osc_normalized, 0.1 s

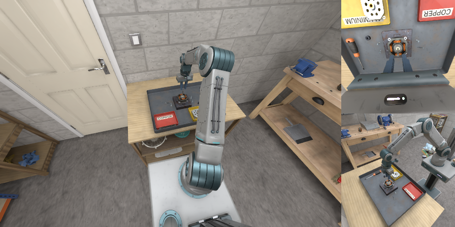R 658 -107 176, -1 1 -100, -5 100 1, 22. Base. Camera -3 134 756, 60 -13 -79, -21 -98 0

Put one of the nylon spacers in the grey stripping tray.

[-0.003, -0.002, -0.035, 0.000, 0.000, 0.000, 0.60, 0.000, 0.000, 0.000]
